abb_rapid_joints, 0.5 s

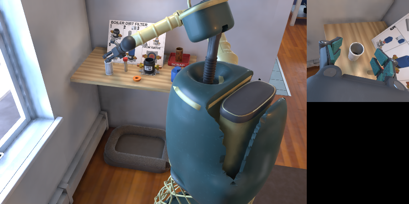R joints 119 38 54 108 51 50 87, 892 -140 146, 77 5 -64, 7 -100 0, 89. Torso joints 607. Base. Camera -448 789 987, 57 -56 -60, -70 -71 0
MoveAbsJ [119.3,37.8,53.6,107.9,51.4,49.6,86.8], vmax, fine, tool0;
g_MoveTo 88.5;
Set_torso [607.1];
Set_base [0.0,0.0,0.0];

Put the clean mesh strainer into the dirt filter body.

MoveAbsJ [117.3,32.6,54.4,104.8,52.0,60.5,98.0], vmax, fine, tool0;
g_MoveTo 72.5;
